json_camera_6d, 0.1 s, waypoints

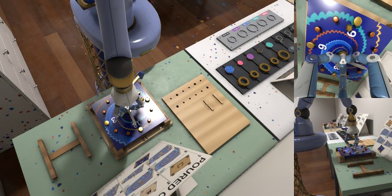R -75 40 723, 0 51 86, 41 79 -46, 12, tips 0 -14 132, 13 7 132, -12 7 132. Base. Camera 715, 1 -50 -86
{"arm": {"position": [-0.075, 0.040, 0.723], "rotation": [0.913, -0.351, 0.210, 0.409, 0.788, -0.461], "gripper": 0.012, "thumb": [0.000, -0.014, 0.132], "index": [0.013, 0.007, 0.132], "middle": [-0.012, 0.007, 0.132]}, "base": [0.000, 0.000, 0.000]}

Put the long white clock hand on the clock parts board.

{"arm": {"position": [-0.075, 0.039, 0.722], "rotation": [0.912, -0.347, 0.219, 0.410, 0.790, -0.457], "gripper": 0.000, "thumb": [0.000, -0.006, 0.127], "index": [0.002, 0.001, 0.124], "middle": [-0.001, 0.000, 0.124]}, "base": [0.000, 0.000, 0.000]}
